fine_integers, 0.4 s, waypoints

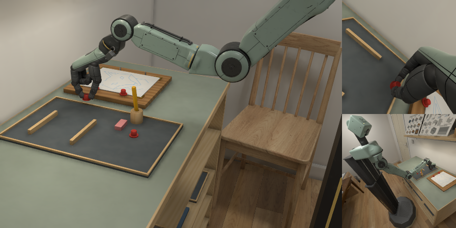R 613 461 61, 0 0 -100, 75 66 0, 2, tips 19 41 149, 21 73 150, 8 52 83, -13 48 74. Camera -499 964 616, 70 -54 -46, -59 -81 6
61330,46120,6114,12975,28584,33,181,1940,4131,14862,2117,7265,14987,832,5180,8312,-1345,4830,7354

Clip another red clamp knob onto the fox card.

68442,38298,8748,14970,27659,-17,0,2136,5421,14465,2303,6036,14611,836,5176,7736,-1347,4956,6914
